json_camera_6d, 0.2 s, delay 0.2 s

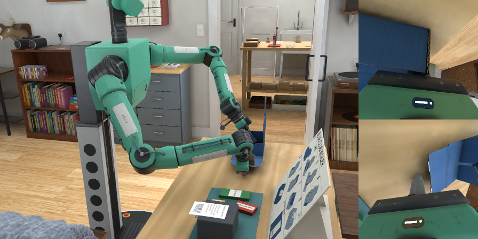R 270 221 1526, 17 66 73, 20 -75 63, 0. L 375 101 1852, 60 80 2, 25 -21 95, 9. Base. Camera 1563, -4 -95 -32
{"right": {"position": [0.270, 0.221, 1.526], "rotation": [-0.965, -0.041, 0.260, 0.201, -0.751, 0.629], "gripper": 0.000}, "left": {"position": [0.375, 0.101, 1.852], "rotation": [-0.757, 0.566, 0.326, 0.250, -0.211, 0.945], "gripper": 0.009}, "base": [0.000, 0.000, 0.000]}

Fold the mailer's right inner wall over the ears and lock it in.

{"right": {"position": [0.275, 0.216, 1.541], "rotation": [-0.964, -0.036, 0.263, 0.171, -0.843, 0.509], "gripper": 0.000}, "left": {"position": [0.377, 0.103, 1.853], "rotation": [-0.750, 0.575, 0.326, 0.250, -0.210, 0.945], "gripper": 0.007}, "base": [0.000, 0.000, 0.000]}
